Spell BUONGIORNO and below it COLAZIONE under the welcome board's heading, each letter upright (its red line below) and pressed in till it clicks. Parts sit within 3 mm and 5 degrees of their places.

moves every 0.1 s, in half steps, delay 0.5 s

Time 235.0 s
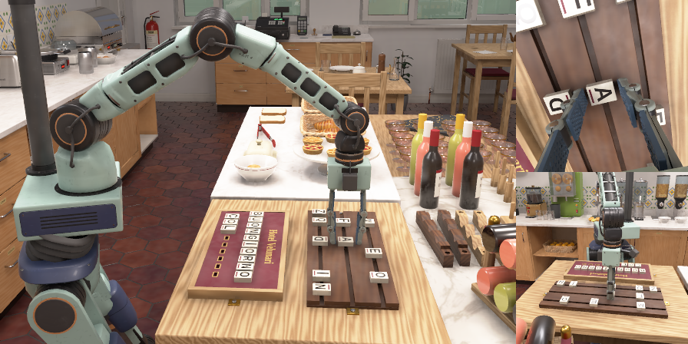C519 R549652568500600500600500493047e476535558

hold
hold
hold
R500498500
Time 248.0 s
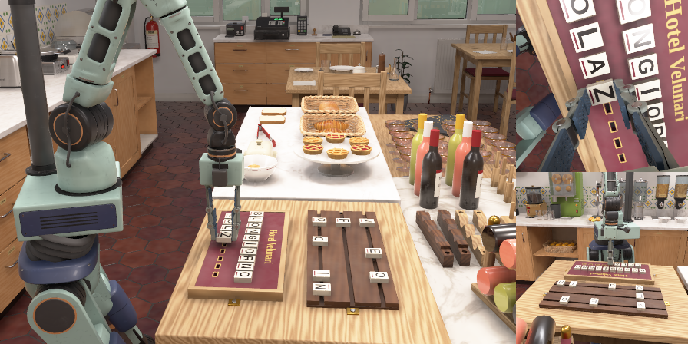C519 R477649567500600500600500493035e437501560

R500524500
R500528500
hold
R500526500
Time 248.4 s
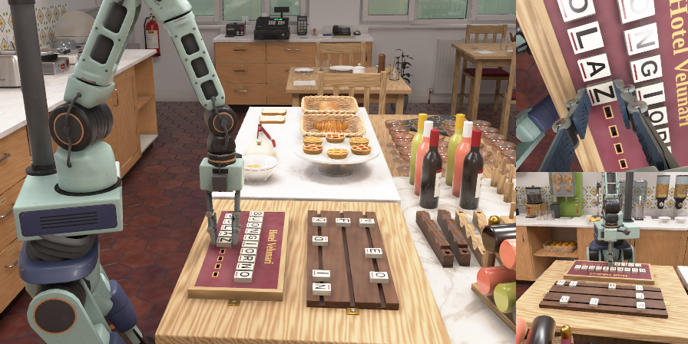C519 R477651567500600500600500493035e440502560

R500514500
R500500500
R500496500
hold
hold
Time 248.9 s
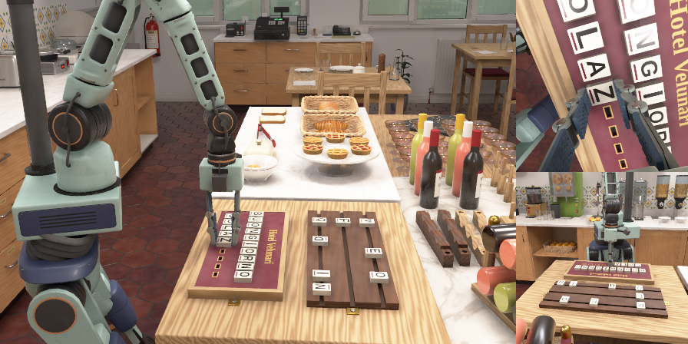C519 R477651567500600500600500493035e440502560

R500500500
hold
hold
hold
